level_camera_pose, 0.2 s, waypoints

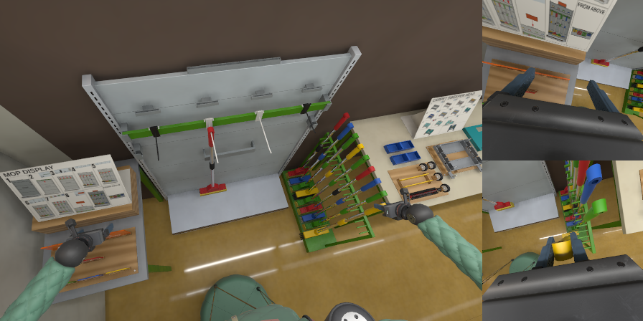R 772 1077 281, -10 91 41, 97 0 24, 30. L -497 1064 148, -12 86 49, 97 0 24, 102. Base. Camera 1355, 8 91 41, 100 -9 0
R693769320490591541597500524030 L376766287488586549597500524102 B500500500

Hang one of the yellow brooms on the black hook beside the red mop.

R681760320490591541597500524026
